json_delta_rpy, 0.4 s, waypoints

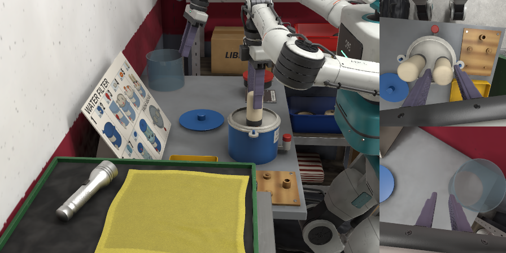R 605 -485 944, 32 10 -94, 30 -95 0, 28. L 392 13 974, 0 0 -100, -14 99 0, 53. Base. Camera 539 1204 1535, 3 -88 -47, -100 -2 -3

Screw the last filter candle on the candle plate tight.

{"right": {"position": {"x": -0.1, "y": -0.1, "z": 0.1}}, "left": {"position": {"x": -0.1, "y": 0.1, "z": 0.6}, "rotation": {"roll": 0.0, "pitch": 0.0, "yaw": 50.7}}, "base": {"forward": -0.1, "left": 0.0, "turn_left": 0.0}}
